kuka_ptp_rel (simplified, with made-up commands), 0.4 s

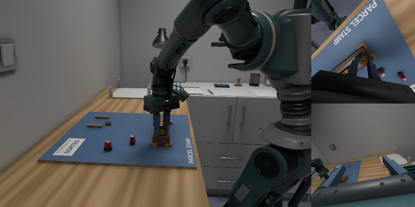R joints 26 18 -20 139 -126 63 1, 400 -3 318, 49 87 -7, 87 -49 -4, 110. L joints 58 127 -92 137 -98 57 -165, 155 455 58, 1 0 -100, -6 100 0, 25. Torso joints 456. Base. Camera -451 830 363, 83 -48 -29, -50 -87 1

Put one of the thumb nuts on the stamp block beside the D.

L: PTP_REL {A1 0.00, A2 -0.07, A3 0.02, A4 0.00, A5 0.00, A6 0.07, A7 -0.09}
L: GRIP(39.7)
